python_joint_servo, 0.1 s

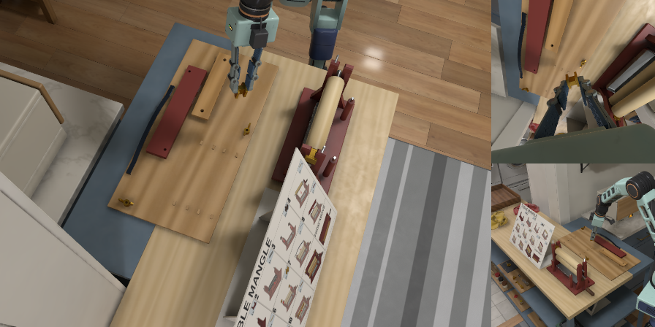R joints -11 25 -34 110 28 34 -66, 545 -146 201, 30 -6 -95, -41 89 -19, 26. Torso joints 436. Base. Camera 1169 -136 1108, -42 2 -91, -8 100 5
arm.servo_j([-0.191, 0.437, -0.588, 1.914, 0.496, 0.597, -1.144])
arm.gripper.move(0.026)
torso.move(0.436)
base.move(0.000, 0.000, 0.000)

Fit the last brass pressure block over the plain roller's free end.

arm.servo_j([-0.313, 0.328, -0.615, 1.966, 0.356, 0.615, -1.121])
arm.gripper.move(0.015)
